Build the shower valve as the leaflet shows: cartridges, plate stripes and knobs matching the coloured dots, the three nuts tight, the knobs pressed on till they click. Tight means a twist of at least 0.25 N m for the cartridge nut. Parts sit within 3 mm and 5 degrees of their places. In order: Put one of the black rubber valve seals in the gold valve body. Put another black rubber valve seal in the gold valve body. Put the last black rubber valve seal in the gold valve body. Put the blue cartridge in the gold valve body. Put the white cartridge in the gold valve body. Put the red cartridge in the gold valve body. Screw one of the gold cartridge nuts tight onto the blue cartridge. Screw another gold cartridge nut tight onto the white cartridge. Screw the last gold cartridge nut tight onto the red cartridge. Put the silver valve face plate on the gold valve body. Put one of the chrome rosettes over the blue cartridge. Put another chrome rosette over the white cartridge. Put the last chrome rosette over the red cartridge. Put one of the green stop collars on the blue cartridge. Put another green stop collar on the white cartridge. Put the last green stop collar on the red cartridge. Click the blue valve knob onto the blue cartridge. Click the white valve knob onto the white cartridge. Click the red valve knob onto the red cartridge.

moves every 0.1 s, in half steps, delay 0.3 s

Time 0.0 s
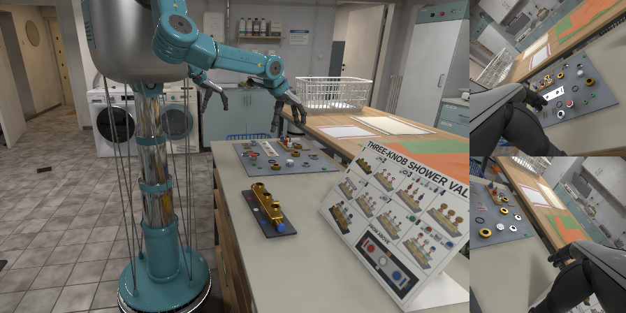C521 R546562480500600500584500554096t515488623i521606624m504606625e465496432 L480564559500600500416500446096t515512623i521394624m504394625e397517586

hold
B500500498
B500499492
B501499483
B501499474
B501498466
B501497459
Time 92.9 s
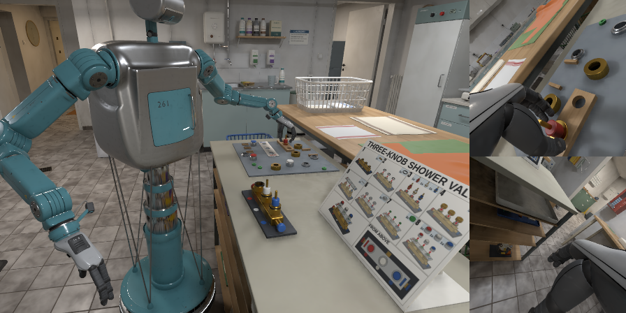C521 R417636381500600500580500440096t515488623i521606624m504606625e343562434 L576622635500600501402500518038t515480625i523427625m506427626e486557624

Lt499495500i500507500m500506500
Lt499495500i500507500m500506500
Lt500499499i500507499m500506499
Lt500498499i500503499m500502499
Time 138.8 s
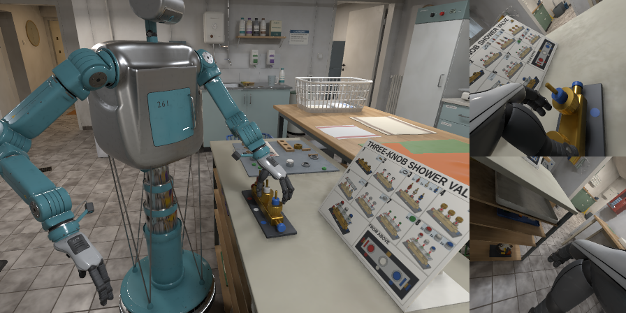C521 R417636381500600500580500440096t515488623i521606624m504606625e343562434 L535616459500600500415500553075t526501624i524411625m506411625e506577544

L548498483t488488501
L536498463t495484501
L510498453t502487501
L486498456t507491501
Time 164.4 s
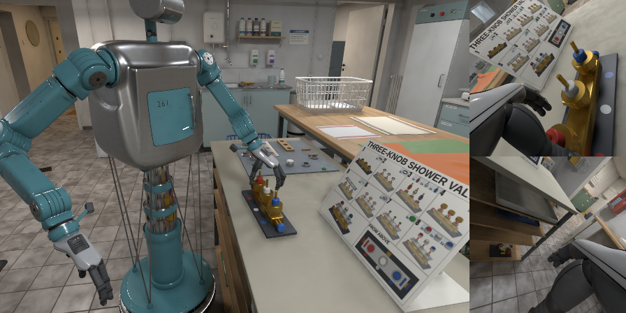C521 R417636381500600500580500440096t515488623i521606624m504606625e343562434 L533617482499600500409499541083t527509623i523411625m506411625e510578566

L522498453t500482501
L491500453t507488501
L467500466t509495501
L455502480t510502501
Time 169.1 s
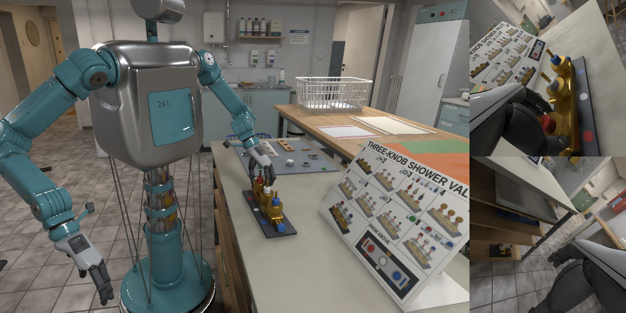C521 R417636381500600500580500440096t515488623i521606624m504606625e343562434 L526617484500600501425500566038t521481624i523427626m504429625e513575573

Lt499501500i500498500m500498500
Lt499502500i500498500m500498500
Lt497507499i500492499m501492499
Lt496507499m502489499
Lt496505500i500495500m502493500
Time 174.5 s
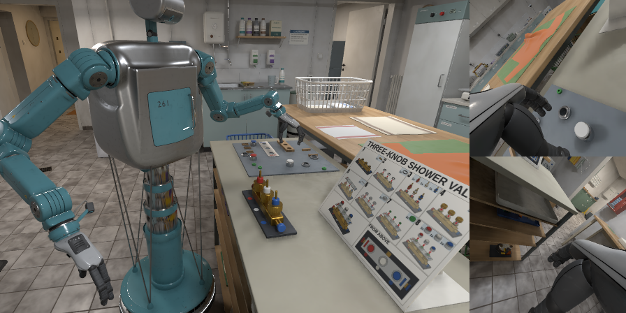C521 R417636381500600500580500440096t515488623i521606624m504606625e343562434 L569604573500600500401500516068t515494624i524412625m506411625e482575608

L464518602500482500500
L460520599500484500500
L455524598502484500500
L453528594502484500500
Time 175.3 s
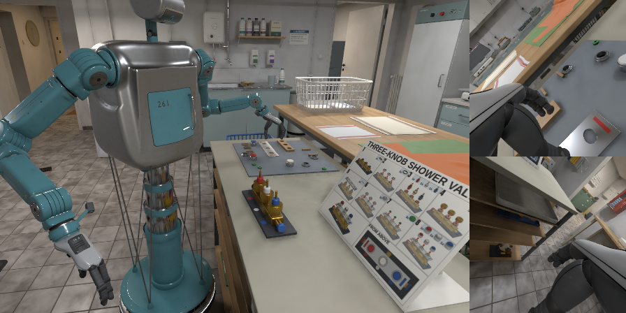C521 R417636381500600500580500440096t515488623i521606624m504606625e343562434 L554613616501600500400501491068t515494624i524412625m506411625e458572615

L498516502
hold
L500502498
hold
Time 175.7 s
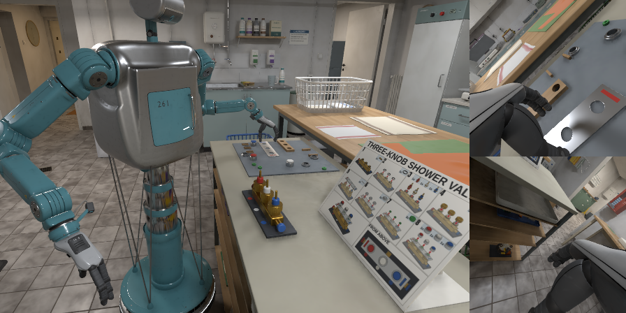C521 R417636381500600500580500440096t515488623i521606624m504606625e343562434 L549620626500600499401500486068t515494624i524412625m506411625e453571615

hold
L502508500
L502520500
L502534500500498500500
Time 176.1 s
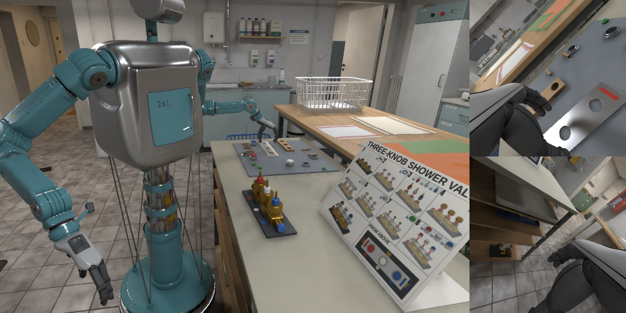C521 R417636381500600500580500440096t515488623i521606624m504606625e343562434 L549621626500600500401500486068t515494624i524412625m506411625e453571614

L504542499
L502536500502498500500
L502524500
L500512500
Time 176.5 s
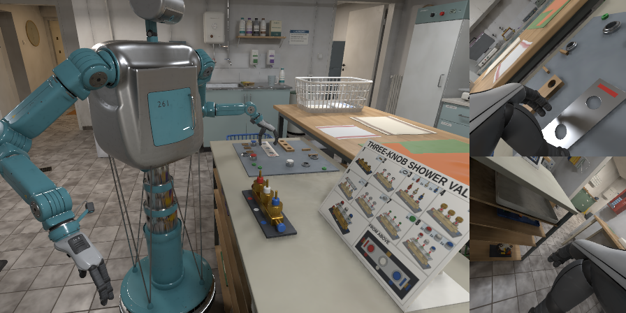C521 R417636381500600500580500440096t515488623i521606624m504606625e343562434 L549626625500600499401500485068t515494624i524412625m506411625e454573613

hold
hold
Lt500493500i500506500m500505500
hold
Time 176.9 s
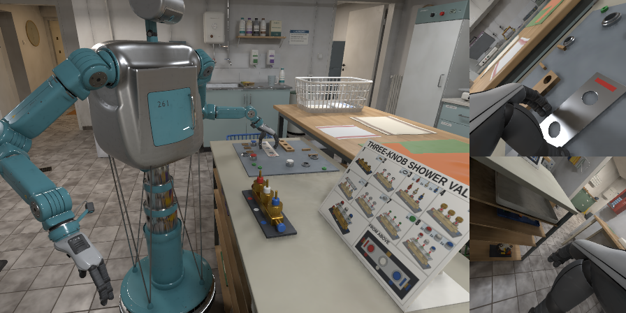C521 R417636381500600500580500440096t515488623i521606624m504606625e343562434 L550630625501600500401501485067t515494624i524412625m506412625e455574611

Li500505500
Lt500494500i500505500m500505500
L500502500i500505500m500505500
Lt500495500i500505500m500505500
L500500500t500495500i501500500m500504500
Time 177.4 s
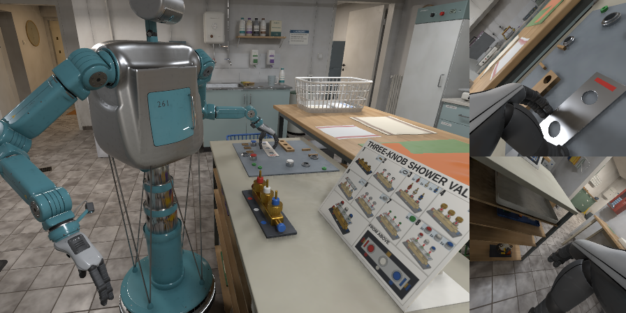C521 R417636381500600500580500440096t515488623i521606624m504606625e343562434 L550630626501600500401501485059t515491624i524417625m506416625e455574611

Li500499500m500499500
Lt500498500i500502500m500501500
L498502500t500494500i499504500m500503500
L500502500m500504500
Li500504500m500504500
Lt500494500i500504500m500505500
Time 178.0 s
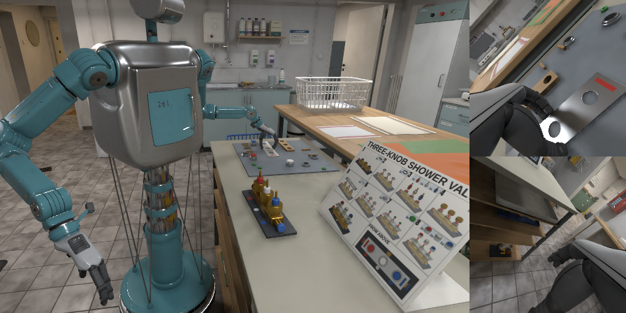C521 R417636381500600500580500440096t515488623i521606624m504606625e343562434 L550630625500600500401500485052t515487624i524419625m506420625e455574611

Lm500504499
Lt501494499i500504499
L498504500t501493499i500505499m500504499
Lt501492499m500504500
Lt500493499i500503500m500505499
Lt500492499i500503500
L500496500t501491499i500504500m500506499
L498490500t501490499
L500474498500502500500t501489498i499505499m500507498
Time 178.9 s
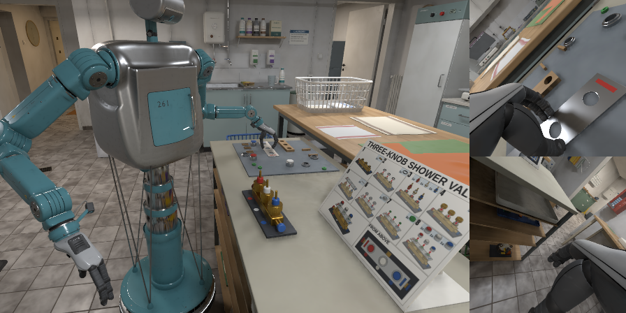C521 R417636381500600500580500440096t515488623i521606624m504606625e343562434 L550629625501600500401501485042t515481624i524425625m506423625e455574611

L501458494500504500500
L504448479500512500500t501487498i499506499m500508498
L506448458500522500500t501486497
L507454442500530500500t501485497i499506499m500508498
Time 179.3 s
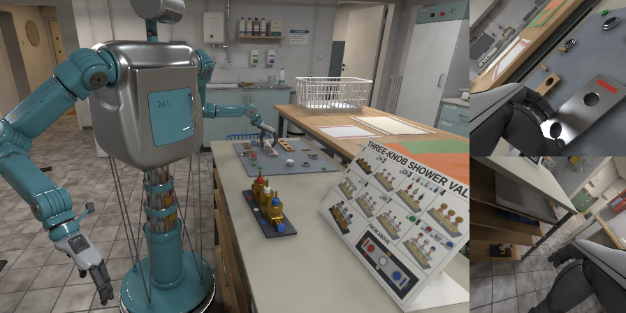C521 R418636381500600500580500440096t515488623i521606624m504606625e343562434 L549626625500600500401500485041t515481624i524426625m506423625e454574612

L505462432500536502500
L505468430498538502500
L507472427498538500500
L505476428498538500500
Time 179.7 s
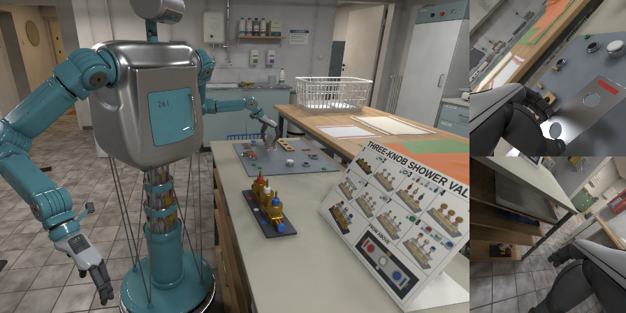C521 R417636381500600500580500440096t515488623i521606624m504606625e343562434 L551616616500600501400500503041t515481624i523426625m506423625e454570616

L505478428500540500500
L503482428500540500500
L503482428498538500500
L501484429498538500500
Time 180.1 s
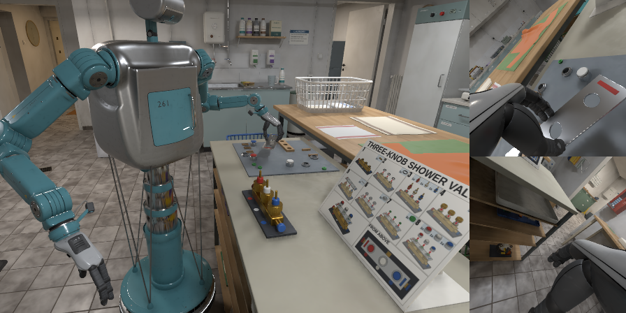C521 R417636381500600500580500440096t515488623i521606624m504606625e343562434 L552610600500600500405500530041t514481624i523426625m506423625e458567620

L500484427500538500500
L500486427500538500500
L501486429498538500500
L499486429498540500500
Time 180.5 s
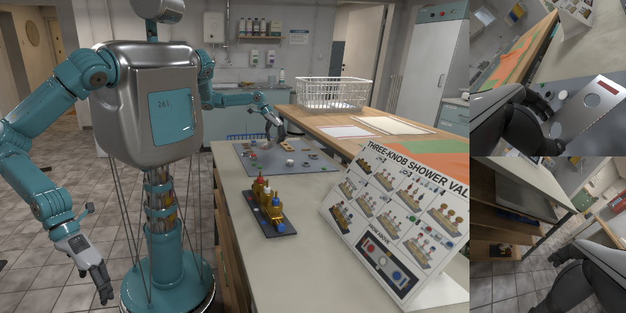C521 R417636381500600500580500440096t515488623i521606624m504606625e343562434 L552607587500600500415500553041t514481624i523426625m506423625e465564623

L497488429498540500500
L495488430500538500500
L494488428500538500500
L494488428498538500500
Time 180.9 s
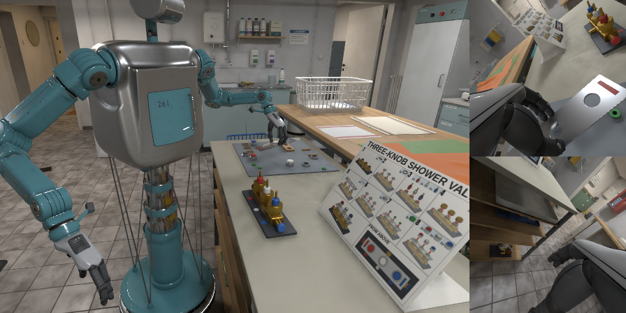C521 R417636381500600500580500440096t515488623i521606624m504606625e343562434 L552604570500600500437500578041t514481624i523426625m506423625e475562624

L494490428498538500500
L495490430498538500500
L493490430498538500500
L491492430498538500500e559498466
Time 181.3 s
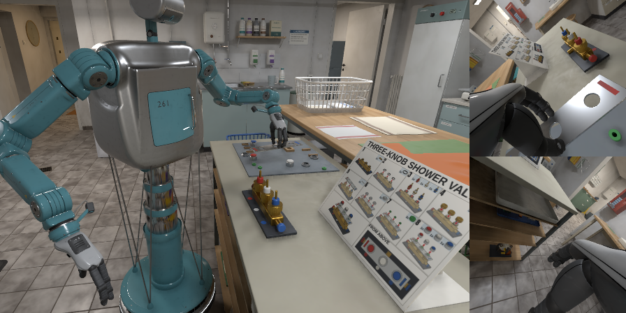C521 R417636381500600500580500440096t515488623i521606624m504606625e343562434 L551602554500600500461499592041t514481624i523426625m506423625e487559622

L491492430500538500500e555506459
L491490429500540500500
L491490429498540500500
L489492429498538500500
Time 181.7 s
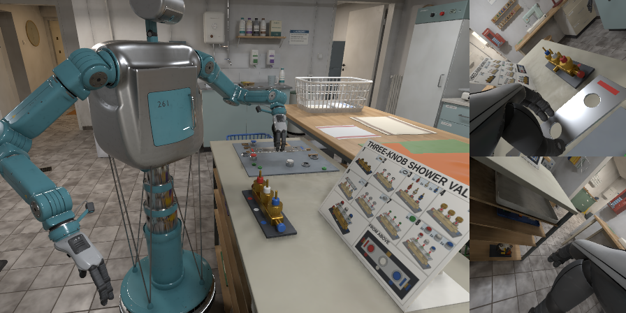C521 R417636381500600500580500440096t515488623i521606624m504606625e343562434 L549600540499600500488500599041t514481624i523426625m506423625e500557617

L487492429498538498500
L485492430498538498500
L485494430500538500500
L485494430500538500500
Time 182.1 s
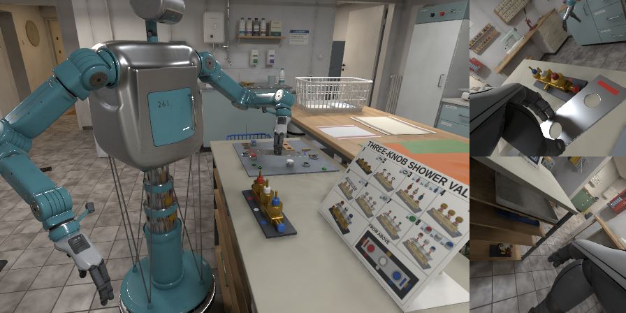C521 R417636381500600500580500440096t515488623i521606624m504606625e343562434 L547599524499600500517500599041t514481624i523426625m506423625e512560605

L485492430500538500500
L485492430498538500500
L483494430498538500500
L481494430500538500500
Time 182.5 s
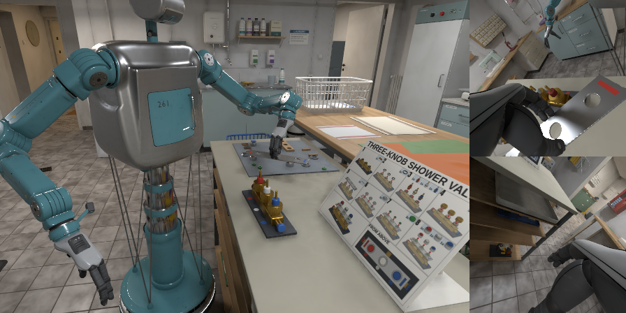C521 R418636381500600500580500440096t515488623i521606624m504606625e343562434 L544598509500600500544500590041t514481624i523426625m506423625e519563590

L481494430500538500500
L481496430500538498500
L479496431500538498500
L477494431500538500500
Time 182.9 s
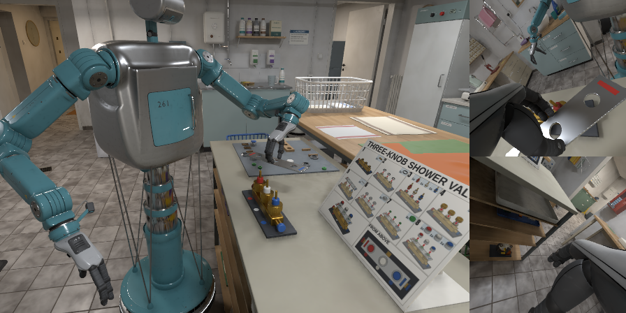C521 R417636381500600500580500440096t515488623i521606624m504606625e343562434 L540596495499600500568500574041t514481624i523426625m506423625e524564571

L477494431498538500500
L479496433498536500500
L480498439500534500500
L480498449500528498500
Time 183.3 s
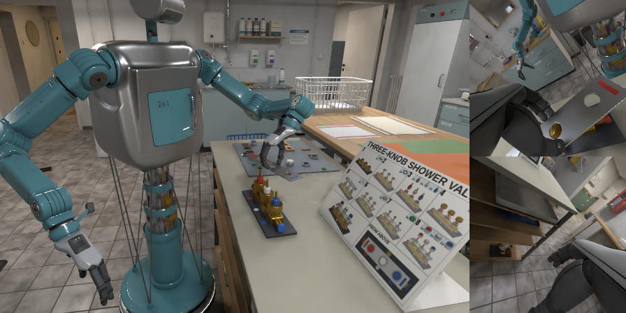C521 R417636381500600500580500440096t515488623i521606624m504606625e343562434 L536596480499600500586501552041t514481624i523426625m506423625e526560552

L484498458500522498500e494466446
L489500472500516500500e499468462
L494502481500510500500e499476476
L496508491498506500500e500490488
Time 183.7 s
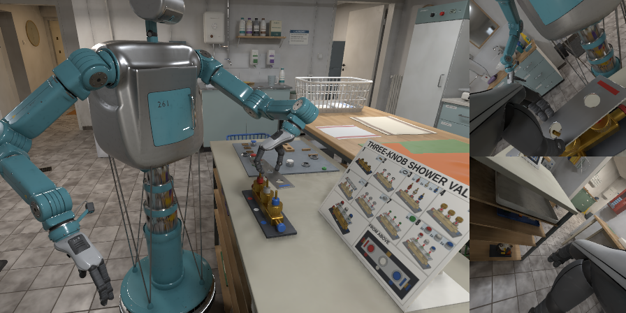C521 R417636381500600500580500440096t515488623i521606624m504606625e343562434 L532596468499600500595501530041t514481624i523426625m506423625e525554535

L499512496e499496496
L500512500e500498500
Le502498500
hold
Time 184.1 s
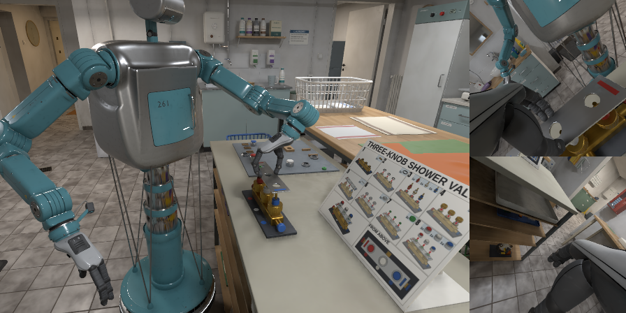C521 R417636381500600500580500440096t515488623i521606624m504606625e343562434 L530597464499600500597501523041t514481624i523426625m506423625e524549529

hold
L498498500500498500500
L498500500500496500500
L498504502500496500500
L500508502
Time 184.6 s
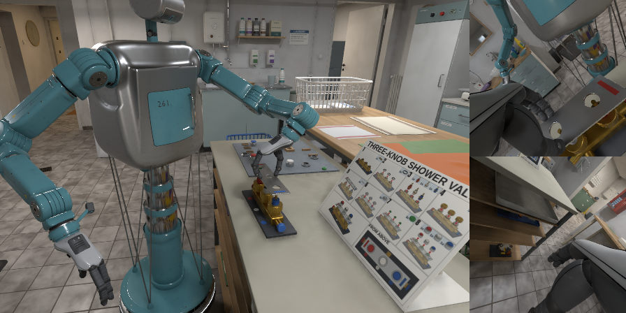C521 R417636381500600500580500440096t515488623i521606624m504606625e343562434 L530598464499600499597501523041t514481624i523426625m506423625e524548529

L500510500
L500512498
L500512500
L500510500
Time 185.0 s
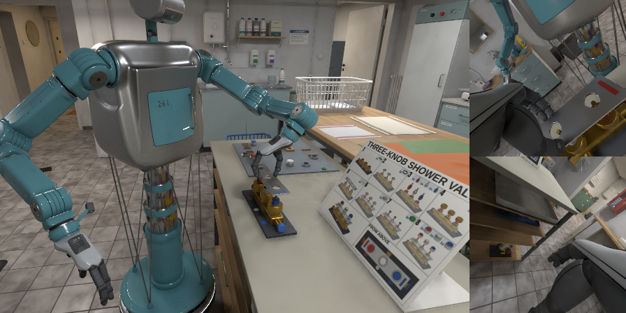C521 R417636381500600500580500440096t515488623i521606624m504606625e343562434 L530599464499600499597501525041t514481624i523426625m506423625e524549530

L500510500
L500510500
L500510500
L500510500
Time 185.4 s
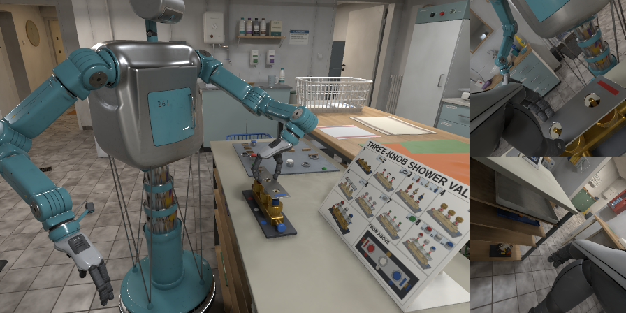C521 R417636381500600500580500440096t515488623i521606624m504606625e343562434 L530601464499600499597501525041t514481624i523426625m506423625e524550529

L498512500
L498512500
L500510500
L500510500
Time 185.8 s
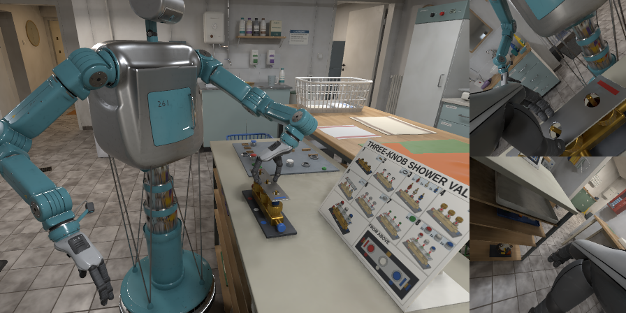C521 R417636381500600500580500440096t515488623i521606624m504606625e343562434 L530604464499600499597501525041t514481624i523426625m506423625e523551529

L500512500
L500512500
L500510500
L500510500
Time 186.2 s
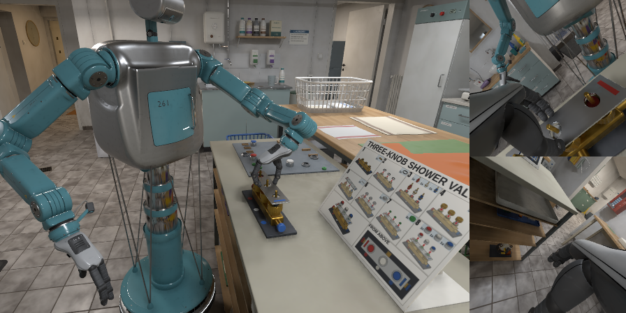C521 R417636381500600500580500440096t515488623i521606624m504606625e343562434 L530606464499600499597501525041t514481624i523426625m506423625e523551528

L500512500
L500512500
L500510500
L500508500
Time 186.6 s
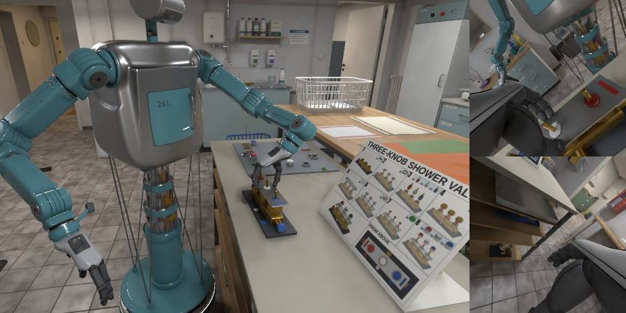C521 R417636381500600500580500440096t515488623i521606624m504606625e343562434 L530609464499600499597501525041t514481624i523426625m506423625e522552528

L500506500
hold
hold
hold
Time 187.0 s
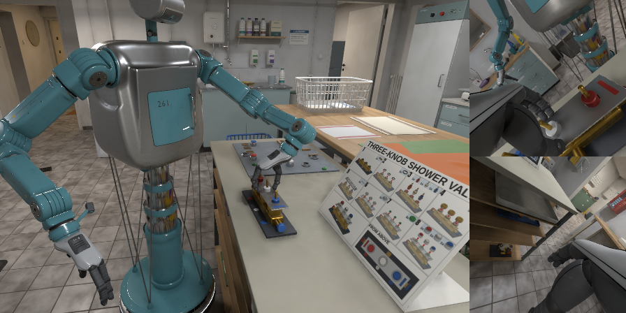C521 R417636381500600500580500440096t515488623i521606624m504606625e343562434 L530611464499600499597501525041t514481624i523426625m506423625e521552527

Lt502485497i500506499
Lt501492499i500502500m500504499
Lt501503500i500494500m500496500
Lt501510500i500489500m500492500
Lt501512500m500491500
Lt500512500m500495500
Lt500504500
hold
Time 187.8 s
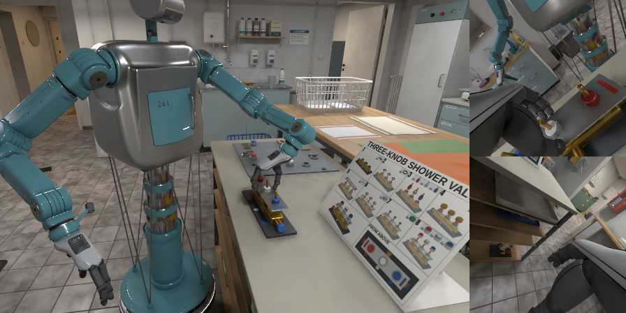C521 R417636381500600500580500440096t515488623i521606624m504606625e343562434 L530611464499600499597501525048t515483624i523421625m506420625e521552527

L500498500t500498500
L500486500t500499500
L500470500
L500450500
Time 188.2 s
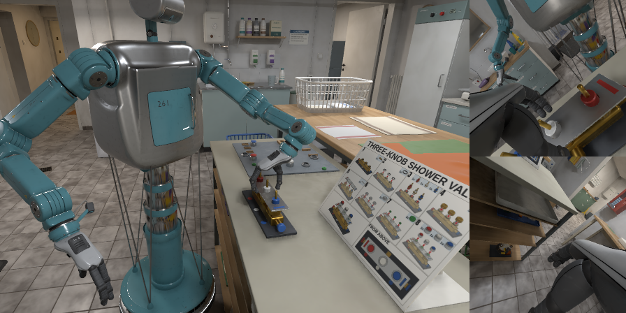C521 R417636381500600500580500440096t515488623i521606624m504606625e343562434 L530612464499600499597501525063t515493624i523415625m507415625e521552527

L500438500
L503444504502498500500
L506462511502496500500
L518480529500488500500
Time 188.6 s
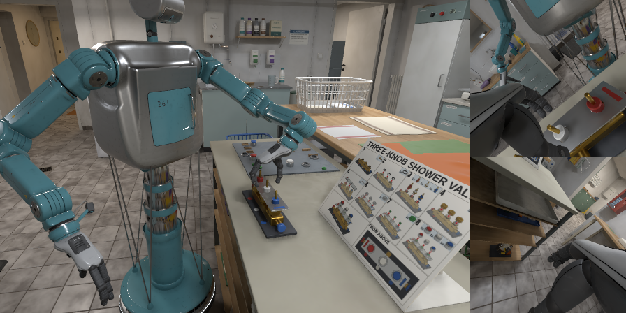C521 R417636381500600500580500440096t515488623i521606624m504606625e343562434 L530604464500600499597501525062t515492624i523415625m507415625e523551529

L530492549500480502500
L542498569500470502500
L548502582500464500500e524518603
L552504590500462500500
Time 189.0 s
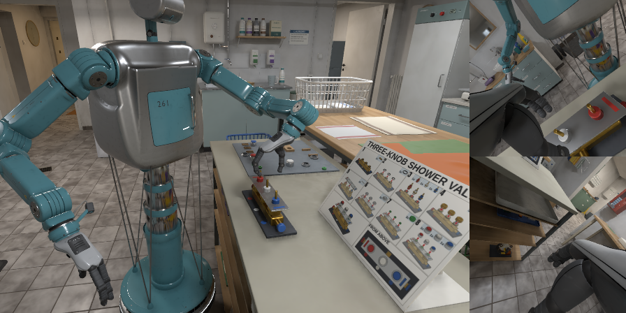C521 R417636381500600500580500440096t515488623i521606624m504606625e343562434 L533597468500600500595500531062t515492624i523415625m507415625e526551534

L554504592500462500500
L554506592500462500500
L552508592500464500500
L552510592500464502500
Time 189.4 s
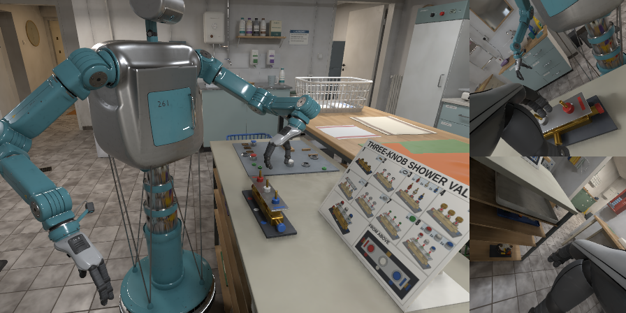C521 R417636381500600500580500440096t515488623i521606624m504606625e343562434 L543597486500600500584500555062t515492624i523415625m507415625e530554554

L554510590500462502500
L554510590500462500500
L554512592502462500500
L554514592502462500500
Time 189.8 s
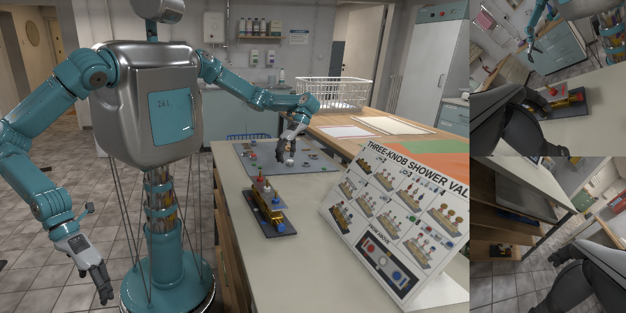C521 R417636381500600500580500440096t515488623i521606624m504606625e343562434 L554599506499600500566501576062t515492624i523415625m507415625e530555574

L554516592500462500500
L554518592500462500500e483478560
L554520592502462498500
L554522590502462498500
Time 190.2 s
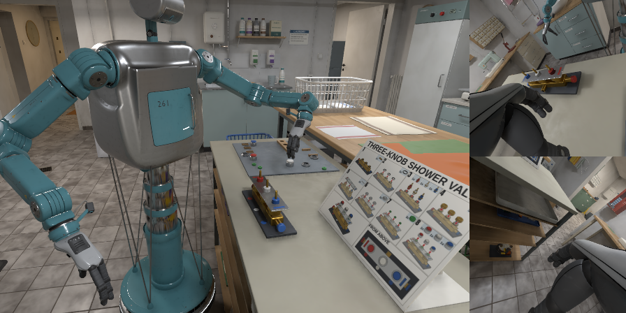C521 R417636381500600500580500440096t515488623i521606624m504606625e343562434 L565601525499600500542500591062t515492624i523415625m507415625e526553590

L552526590500462500500
L552532592500462500500
L551540588502464500500
L544550573502468500500
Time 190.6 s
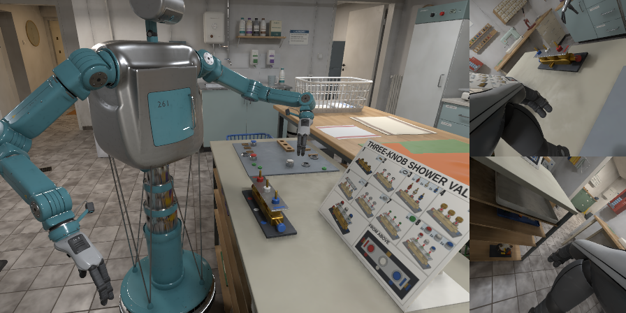C521 R417636381500600500580500440096t515488623i521606624m504606625e343562434 L575605542500600500518500598062t515492624i523415625m506415625e523549601

L533554555500476498500
L518548529500488498500
L506534511502496500500
hold
